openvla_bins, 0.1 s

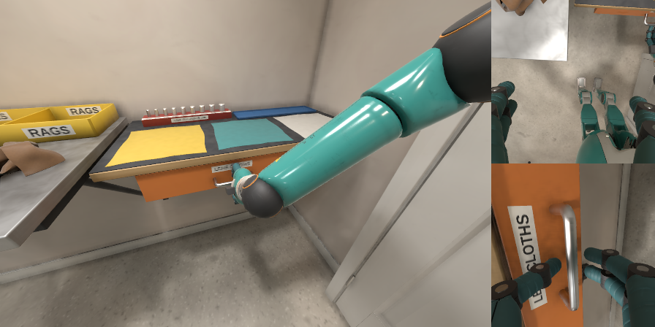R -30 58 503, -25 1 97, 17 99 3, 26, tips 0 -22 145, 12 20 146, -12 21 146. L -311 -142 80, 0 85 53, 95 -17 26, 126, tips 0 75 145, 12 -74 147, -12 -74 147. Base. Head -18 32. Camera 1064, 0 -85 -53

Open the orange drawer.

129 128 129 128 128 128 52 128 128 128 128 128 128 128 128 128 128 128 128 128 128 128 255 128 128 128 128 128 128 128 128 128 128 128 128 128 128
